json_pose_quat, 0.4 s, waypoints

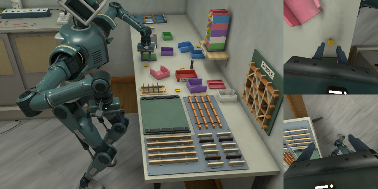R 343 -488 246, 0 0 -100, -90 -43 -1, 110. L 270 410 53, 0 0 -100, -100 -9 0, 39. Base. Camera 684 -1199 960, -22 78 -59, 97 26 -1
{"right": {"position": [0.343, -0.488, 0.246], "rotation": [0.003, -0.845, 0.535, -0.001], "gripper": 0.110}, "left": {"position": [0.270, 0.410, 0.053], "rotation": [0.001, -0.737, 0.676, 0.000], "gripper": 0.039}, "base": [0.000, 0.000, 0.000]}

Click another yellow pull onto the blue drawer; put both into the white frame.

{"left": {"position": [0.270, 0.410, 0.013], "rotation": [0.000, -0.734, 0.679, 0.000]}}
